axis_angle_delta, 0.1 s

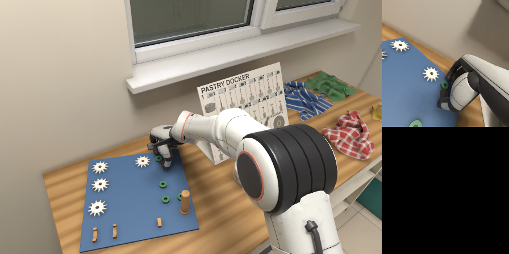R 802 64 7, 0 11 -99, 99 14 2, 18, tips 24 39 155, 24 95 156, 9 62 106, -14 57 94, -30 56 85. Base. Camera 165 193 725, 71 -28 -65, -33 -94 4

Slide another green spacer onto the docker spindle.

position: 0.1 0.0 -0.2; rotation: -0.01 -0.93 -0.38 0.2; gripper: 1.8; thumb: 0.0 0.0 0.0; index: 0.0 -0.1 0.0; middle: 0.0 0.0 0.1; ring: 0.0 0.0 0.0; little: 0.0 0.0 0.0
base: 0.0 0.0 0.0
